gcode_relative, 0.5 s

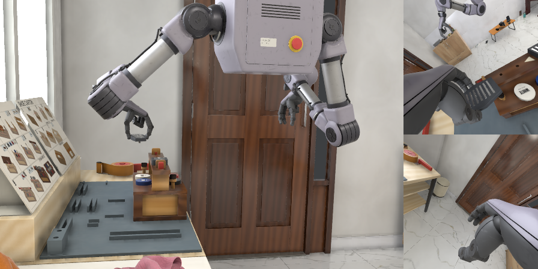R 381 -300 294, 0 0 -100, 100 0 0, 61, tips 15 9 124, 24 85 125, 5 84 125, -11 40 66, -27 38 59. L 379 334 245, -1 0 -100, -1 100 0, 49, tips 15 -14 124, 23 -79 126, 5 -78 125, -12 -43 55, -28 -40 51. Base. Camera -1170 574 438, 95 -30 -12, -30 -95 2

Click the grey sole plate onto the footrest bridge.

T2 G91 G1 X0.0 Y0.0 Z0.0 A0.0 B0.0 C0.0 S34.6
M100 (base) -128.1 1.9 -6.6
